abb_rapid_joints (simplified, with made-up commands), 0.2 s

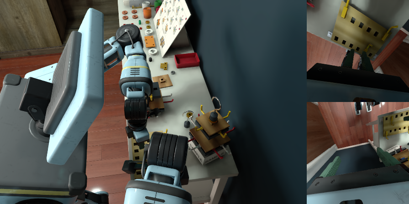R joints 154 44 -95 112 -55 100 -110, 388 -189 1182, 0 0 -100, 0 100 0, 110. L joints 130 35 -104 134 96 -78 -69, 332 118 958, 0 0 -100, 25 -97 0, 23. Torso joints 424. Base. Camera 342 -451 1837, 6 66 -75, 99 -13 -3
T_ROB_R: MoveAbsJ [154.0,44.0,-95.1,112.0,-55.4,99.9,-110.2], v10, fine, tool0;
T_ROB_R: g_MoveTo 110.0;
T_ROB_L: MoveAbsJ [130.0,35.2,-103.6,134.2,95.9,-78.3,-68.7], v10, fine, tool0;
T_ROB_L: g_MoveTo 22.8;
Set_torso [424.4];
Set_base [0.0,0.0,0.0];

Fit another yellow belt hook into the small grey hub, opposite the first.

T_ROB_L: MoveAbsJ [127.2,29.4,-103.7,133.2,92.8,-77.1,-72.8], v200, fine, tool0;
Set_base [0.0,0.2,0.0];
